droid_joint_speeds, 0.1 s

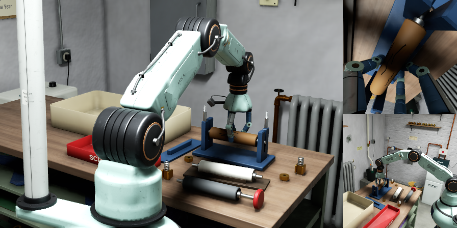R joints 4 54 60 0 63 3, 652 -46 80, 0 -1 -100, 99 -13 0, 22, tips 0 -44 146, 4 5 145, -5 5 145. Torso joints 320. Base. Camera -834 -469 638, 87 39 -30, 41 -91 0

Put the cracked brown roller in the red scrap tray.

[0.00, -0.15, -0.05, 0.00, 0.20, 0.00, 0.73, 0.000, 0.000, 0.000, 0.000, 0.000, 0.000, 0.000, 0.000, 0.000, 0.000, 0.000, 0.000, 0.00]
